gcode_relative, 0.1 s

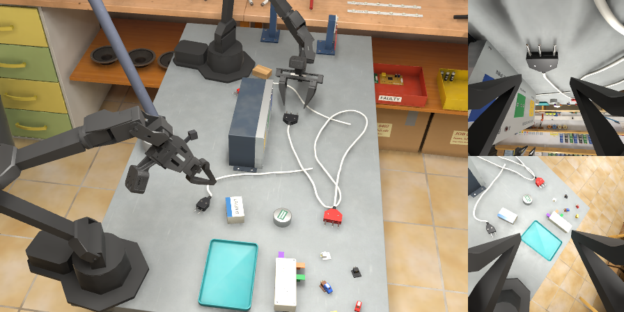R 292 -352 303, 54 24 -81, 73 -61 31, 66. L 366 258 56, 3 -66 -75, 100 1 3, 63. Camera 597 -1066 1107, -23 68 -69, 95 31 -1

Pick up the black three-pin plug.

T2 G91 G1 X-0.8 Y-0.2 Z-3.9 A0.1 B0.3 C-0.4 S63.2
